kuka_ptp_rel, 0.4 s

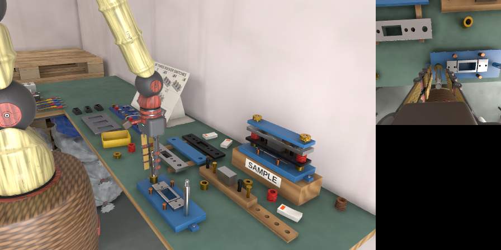R joints -18 -3 42 117 -1 23 2, 385 115 84, 1 0 -100, 28 -96 0, 37. Torso joints 304. Base. Camera 248 -696 570, 28 88 -38, 96 -29 2

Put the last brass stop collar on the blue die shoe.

PTP_REL {A1 1.16, A2 -5.47, A3 -6.44, A4 0.75, A5 0.78, A6 11.36, A7 -1.88}
GRIP(45.5)
